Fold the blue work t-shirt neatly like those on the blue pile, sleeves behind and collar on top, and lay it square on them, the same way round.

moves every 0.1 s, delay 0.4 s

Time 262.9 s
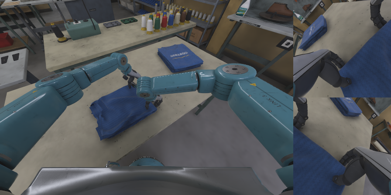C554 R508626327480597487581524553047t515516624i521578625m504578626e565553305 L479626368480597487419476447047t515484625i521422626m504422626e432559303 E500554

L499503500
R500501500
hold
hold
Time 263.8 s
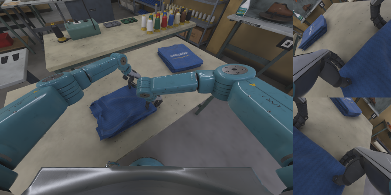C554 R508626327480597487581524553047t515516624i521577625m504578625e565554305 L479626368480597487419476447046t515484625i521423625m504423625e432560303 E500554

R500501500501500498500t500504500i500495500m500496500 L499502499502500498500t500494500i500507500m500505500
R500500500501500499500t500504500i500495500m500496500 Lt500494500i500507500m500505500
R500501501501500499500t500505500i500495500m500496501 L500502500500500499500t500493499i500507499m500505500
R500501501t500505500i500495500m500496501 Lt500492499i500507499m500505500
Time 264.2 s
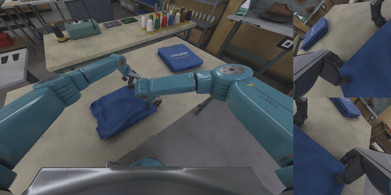C554 R508626327483598488582520554036t515521624i521571625m504572625e564554305 L479626368483598489418480446033t515477625i521429626m504430625e430560302 E500554

Rt500505500i500495500m500495500 L501501500t500495499i500506500m500505500
R500501500t500506500i500495500m500494500 Lt500498499i500505500m500505500
Rt500507500i500494500m500494500 Li500506500m500506500
Rt500507500i500494500m500494500 Li500507499m500506499
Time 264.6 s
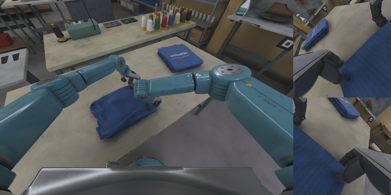C554 R508627327485598490582518554027t515524625i521565625m504567625e562554305 L478627367485598490418482446022t515474625i521437625m504436626e427561302 E500554

R500502500t500506499i500493499m500494499 Li500507500m500506500
Rt500503499i500492499m500494499 L500502500i500507500m500506500
R500501500i500492499m500494499 Li500508499m500506500
Rm500495500 Li500507498m500507499
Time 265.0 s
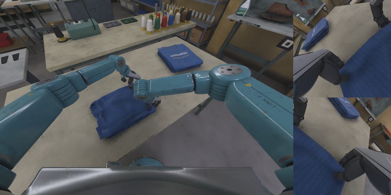C554 R508627327485598490582518554019t515527625i521560626m504561626e562554305 L478627367485598490418482446017t515474625i521443626m504442626e428561302 E500554

Ri500494499m500495500 Li500504499m500505499
Ri500494499m500495500 Lt501484497i499509497m500505497
Rm500494499 Lt503473492i498515493m500507495
Rt500506499i499498499m500499499 Lt504466488i497520490m501510494
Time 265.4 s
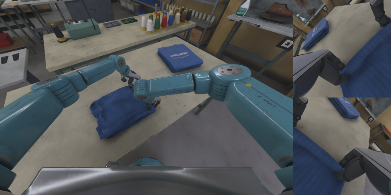C554 R508627327485598490582518554012t515527625i521553626m504555625e562554305 L479627367485598490418482446012t515475625i522448626m504447626e428561302 E500554

Rt501517496i498492497m500497498 Li498520490
Rt502528491i498485493m500494496
Rt504533487i498480490m501490495
Rt504531488 Lm498510495
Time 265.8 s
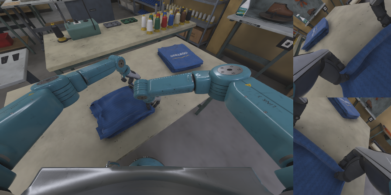C554 R508627327485598490582518554009t515526625i522550625m504550626e562554305 L479627367485598490418482446005t514471624i519451625m504451625e428561302 E500554

hold
Lt503470489
Rt504531488 Lt504469488m502511494
Ri498480490
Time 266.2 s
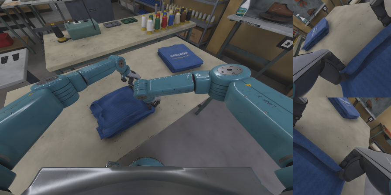C554 R508627327485598490582518554004t514531624i519549625m505550625e562554305 L479627367485598490418482446004t515470624i521451625m507450625e428561302 E500554

R500500499 L499500500
R500497499501500499500m499489495 L499497500501500499500m503510495
R500492500502500497500 L499492500502500497500t504469488
R500487500502500496500t504531487m499489494 L499488500502500496500i497521490
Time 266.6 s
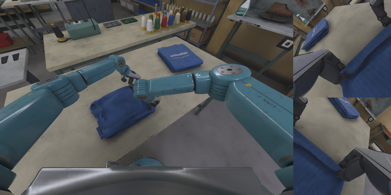C554 R508627327485598490582518554004t514531625i520549625m506550625e562554305 L479627367485598490418482446004t515470624i521451625m502451625e428561302 E500554

R500483500503500496500m500489494 L501484501503500495500
R501480499504500495500 L501481501503499495500t504468488m503511495
R501478500504500494500 L502479501503499494500
R501478501503500494500t503532487m497489494 L502478502504500494500m502511494
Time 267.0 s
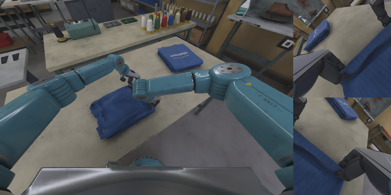C554 R508624327488599491583515554003t515531625i522549625m505550626e562553305 L478624367487599492417485446003t515469624i521451625m502452625e425561301 E500554

R502478501503500495500 L502479502504500495500m500512493
R503478501503500495500e495482503 L504479502503500495500
R503478502504500494500e492475503 L504479502503500495500
R503478502504500494500e491472501 L504479503503500494500
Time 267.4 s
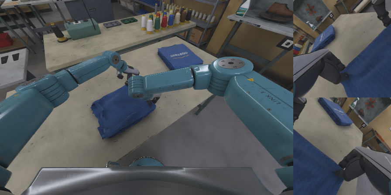C554 R509616327495600497583506555003t515531625i522549625m509550626e560549306 L479616368495600497417494445003t515470625i521452625m506451627e420560300 E500554

R504478502503500494500e492472500 L504479503504500494500
R504478502503500495500e492472499 L505479503504500495500
R503479503503500495500e492472498 L505480503503500495500
R503478503503500495500e493472497 L504478504503500495500
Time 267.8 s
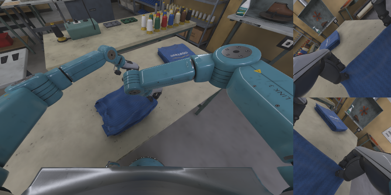C554 R510606328503600502583496555003t515532625i522549625m507550626e557541307 L481607369503600502417503445003t515470625i521452625m505451626e416558299 E500554

R503478503502500496500e494473496 L504479503503500496500
R504478503502500496500e496474495 L504479504502500496500
R504478503502500497500e498481496 L505479504502500497500
R504479503502500497500e501486497 L504479504502500497500
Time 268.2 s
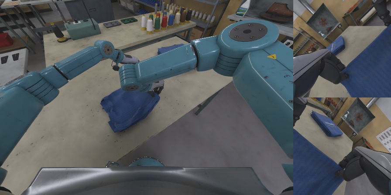C554 R512596329510599507583487555003t515532625i522549625m507550626e554529307 L483598370511599507417513445003t515470625i521452625m505451626e414556299 E500554

R504479504502500497500e502487497 L504479504502500497500
R504478504502500496500e500484496 L504479504502500497500
R504478503502500496500e500481494 L505478503502500497500
R504478503502500497500e499482494 L505479504502500497500
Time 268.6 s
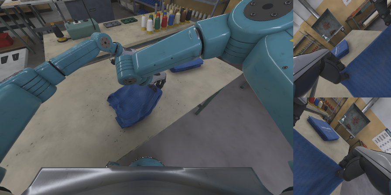C554 R514587330515598510582482554003t515532625i522549625m507551626e552518305 L485588372515598511418519446003t515470625i521452625m505451626e413554300 E500554

R504479504502500497500e501483494 L505480504502500497500
R504479505502500497500e501482493 L505479505502500497500
R504480504502500497500 L504479504502500497500
R504483503502500497500 L504483503502500497500
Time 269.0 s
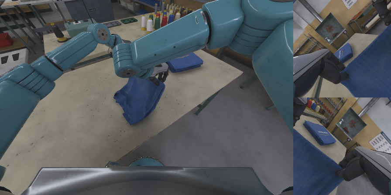C554 R516578332520597513581476553003t515532625i522549625m507551626e552512303 L487580374520597513419524446003t515470625i521452625m505451626e414551301 E500554

R503486503 L503487503
R502489502501500499500 L502489503501500498500
R501493501501500499500 L501493502
hold
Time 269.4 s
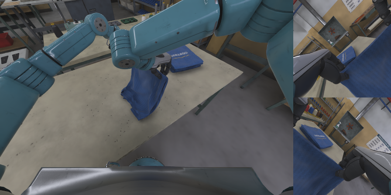C554 R518569334524596516580471553003t515532624i522549625m507551626e552505301 L490571376524596516420529447003t514470625i521452625m505451626e415548302 E500554

L500500500
hold
hold
hold
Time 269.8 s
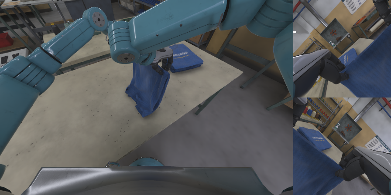C554 R519565335526595517579469552003t515532624i522549625m507551626e552503300 L490567377526595517421531447003t514470625i521452625m505451626e416547302 E500554

L500500500
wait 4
R500498500 L500498500
R500492500e504501502 L500492499e505499499
R501483499e504495501 L500483499e510497497
R501477499e503485497 L500475499501500500500e514492496
R500473499e501479495 L500472499e515487496
R499473500e500479495 L500473500e514483496
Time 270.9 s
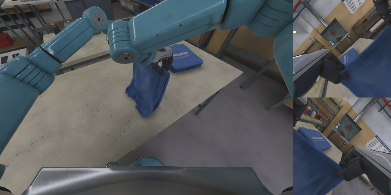C554 R519565335526595517579469552003t515532624i522549625m507551626e552503299 L490567377526595517421531447003t514470625i521452625m505451626e416547302 E500554

R500476500e500480495 L500477500e513482496
R500478500e500481496 L500479501e513483496
R500482500e499482496 L500483501e513484496
R500489501e499486498 L500490500e512489496
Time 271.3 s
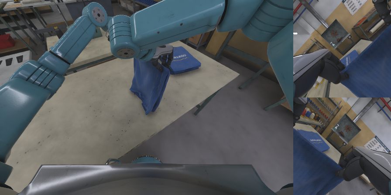C554 R519563338526595517580469552003t515532624i522549625m507551626e554507302 L491565380526595518421532448003t514470625i521452625m505451626e421552304 E500554

L500497501e509497499
hold
hold
L500497500500500500500
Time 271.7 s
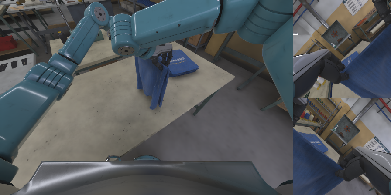C554 R519564341526595517580469552003t515532624i522549625m507551626e554508303 L490566383526595517421531448003t514470625i521452625m505451626e426555306 E500554

hold
L500499499
hold
hold
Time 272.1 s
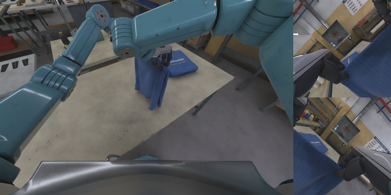C554 R519566342526595517579469552003t515532624i522549625m507551626e553508303 L491568384526595517421531447003t514470625i521452625m505451626e429555305 E500554

hold
hold
hold
R501497500500499499500 L499496499500499499500
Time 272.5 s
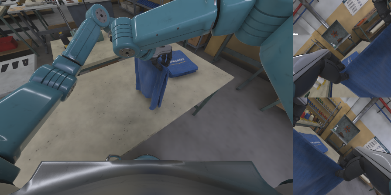C554 R519565342526595517579469552003t515532624i522549625m507551626e553508303 L490567384526595517421531447003t514470625i521452625m505451626e429555305 E500554

R502493500501497499500e501490496 L499492498501498499500
R503488500502496498500e503485494 L498488496502496498500
R504485500502495497500 L498486495502495497500
R505483502502493497500 L496483495502494497500
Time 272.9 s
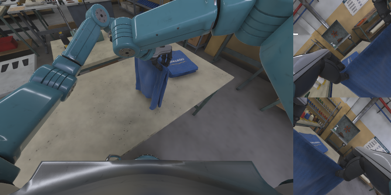C554 R519565342526595517579469552003t515532624i522549625m507551626e553508303 L490567384526595517421531447003t514470625i521452625m505451626e428555305 E500554

R506482503503492497500 L496482494502493497500
R506482504503492496500 L496482494503492496500
R506484504503492496500 L496485495503492496500
R506487505503492497500 L495488496503492497500
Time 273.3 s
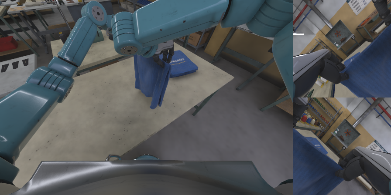C554 R520560342528594521574465557003t515532624i522549625m507551626e555504302 L490562382528594521425535443003t514470625i521452625m505451626e426556304 E500554

R505489507503491498500 L495490497503492498500
R505491509503491498500 L495490498503491498500
R504491510503491498500 L494490498503491498500
R503492511503492498500 L494492499503492498500
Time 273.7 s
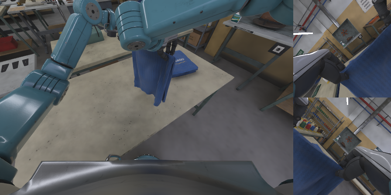C554 R523553344530591529565459564003t515532624i522549625m507551626e559499299 L488555380530591528435541437003t514470625i521452625m505451627e421558303 E500554

R503493511503491498500 L494493499502492498500
R503493512503491498500 L494494500502491498500
R503493513503491498500e509494495 L494493500503491498500
R502494512503491498500 L494494499503491498500
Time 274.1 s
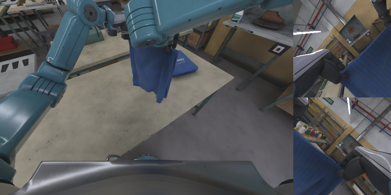C554 R525549348528589536555454570003t515532625i522549625m507551626e564496298 L485551379528589536444546431003t514470625i521452625m505451627e419560302 E500554

R502494511503491498500 L493494498503491498500
R502495511503491498500 L494495498503491498500
R502495512503491499500 L496496498503491499500
R502495511503491499500 L497496497503491500500
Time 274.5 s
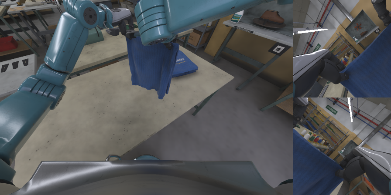C554 R526546354526586543544450574003t515532625i522549625m507551626e568494296 L483548380526586543455550426003t514469625i521452625m505451627e417561301 E500554

R502495511503491500500 L497496497503491500500
R501496512503491500500 L496495497503491499500
R500496512503491500500 L496496497502491499500
R500496512503491499500 L496496497502491500500
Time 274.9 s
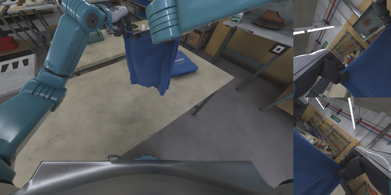C554 R526544359522584550533446577003t516532625i522549625m507551626e573494295 L480546379522584550467554423003t514469625i521452625m505451627e417563300 E500554

R501496512503491499500 L496496497503491500500
R501497512503491500500 L497496497503491500500
R500497512503490500500e511502497 L497497497503491500500
R499497512503490499500 L497497497503491500500
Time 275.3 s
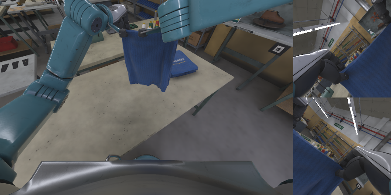C554 R526542364515582556523442578003t516532625i522549625m507551626e579494294 L478544378516582555478558421003t513469625i521452625m505451627e418565299 E500554

R499497512503491499500 L497498496503491499500
R499498511502492500500 L497499497502492499500
R499499509502493500500 L498499497502493500500
R499499507502495500500 L499499498501495500500
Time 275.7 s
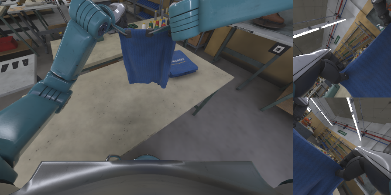C554 R526541370508579561511439578003t516532625i522549625m507551626e583496293 L476542377508579561488561422003t513469625i521452625m505451627e420565300 E500554

R499499505501496500500 L499499499501496500500
hold
R500500501 L500500499
R500500500501500500500
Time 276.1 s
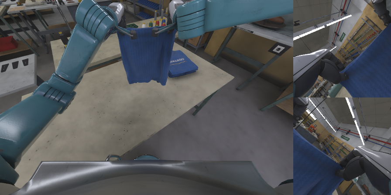C554 R526540374502577564502436577003t516532625i522549625m507550626e587497293 L475542376502577564498564423003t513469625i521452625m505451627e423566300 E500554

hold
hold
hold
hold
